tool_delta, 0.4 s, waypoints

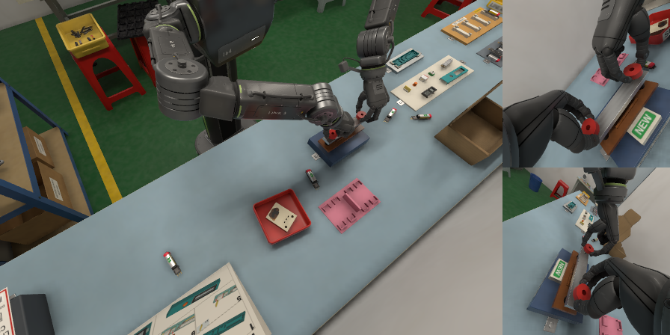R 237 569 406, 1 100 0, 95 -1 32, 22, tips 13 23 104, 20 57 105, 5 57 105, -8 35 48, -18 34 43. L 339 569 474, 0 100 0, -35 0 94, 21, tips 12 -20 104, 20 -52 106, 5 -54 105, -8 -35 48, -18 -34 43. Base. Camera 675, -1 89 46, 100 1 0

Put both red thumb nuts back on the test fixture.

R501500503500500502485t501513496i499493498m500493498r500501499l500501500 L500500503500500502485t501486496i498509497m500506497r500499499l500500500 B500500500
